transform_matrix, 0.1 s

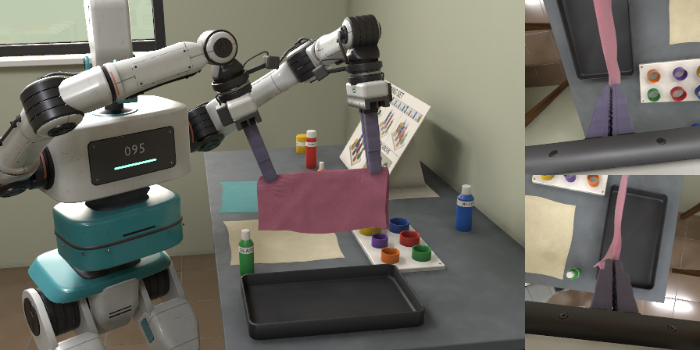R 445 128 264, 18 30 -94, 86 -51 0, 3. L 552 306 264, 18 0 -98, -84 52 -15, 2. Base. Camera 1357 -613 654, -74 59 -32, 63 78 -2
right matrix: 0.482 0.858 0.179 0.445 0.805 -0.514 0.296 0.128 0.346 0.002 -0.938 0.264; gripper: 0.003
left matrix: -0.512 -0.840 0.178 0.552 -0.854 0.520 -0.004 0.306 -0.090 -0.154 -0.984 0.264; gripper: 0.002
base: 0.000 0.000 0.000

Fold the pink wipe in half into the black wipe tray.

right matrix: 0.503 0.844 0.187 0.442 0.792 -0.536 0.291 0.121 0.346 0.002 -0.938 0.219; gripper: 0.004
left matrix: -0.527 -0.831 0.178 0.553 -0.845 0.534 -0.007 0.298 -0.090 -0.154 -0.984 0.219; gripper: 0.000
